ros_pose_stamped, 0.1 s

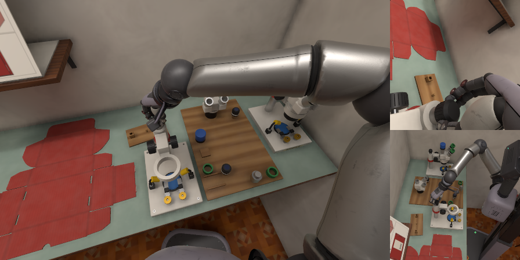R 414 139 223, 0 -1 -100, 54 84 -1, 22, tips 11 22 104, 20 57 105, 5 56 105, -8 34 52. Base. Camera 124 4 588, 59 5 -81, 8 -100 0
pose: {position: {x: 0.4143, y: 0.1393, z: 0.2231}, orientation: {x: 0.284, y: 0.959, z: -0.005, w: 0.001}}
gripper: {position: 0.0222}
thumb: {thumb_x: 0.0108, thumb_y: 0.0217, thumb_z: 0.1039}
index: {index_x: 0.0202, index_y: 0.0566, index_z: 0.1052}
middle: {middle_x: 0.0049, middle_y: 0.0564, middle_z: 0.1050}
ring: {ring_x: -0.0084, ring_y: 0.0339, ring_z: 0.0515}
base: {forward: 0.0000, left: 0.0000, turn_left: 0.000}

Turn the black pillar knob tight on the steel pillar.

pose: {position: {x: 0.4140, y: 0.1395, z: 0.2236}, orientation: {x: 0.548, y: 0.836, z: -0.001, w: -0.002}}
gripper: {position: 0.0078}
thumb: {thumb_x: 0.0151, thumb_y: 0.0387, thumb_z: 0.1000}
index: {index_x: 0.0184, index_y: 0.0475, index_z: 0.1023}
middle: {middle_x: 0.0048, middle_y: 0.0481, middle_z: 0.1021}
ring: {ring_x: -0.0084, ring_y: 0.0339, ring_z: 0.0506}
base: {forward: 0.0001, left: -0.0001, turn_left: 0.000}
